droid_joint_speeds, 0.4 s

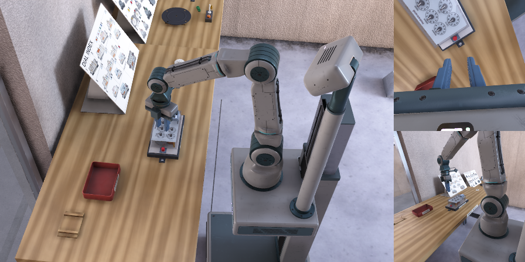R joints 9 4 -4 116 0 61 -71, 434 -79 189, -1 0 -100, -85 52 1, 26. Torso joints 486. Base. Camera 309 1080 1489, 0 -66 -75, -100 -2 2

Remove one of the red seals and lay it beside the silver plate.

[0.08, 0.19, 0.04, 0.13, 0.00, -0.32, -1.03, 0.76, 0.000, 0.000, 0.000, 0.000]
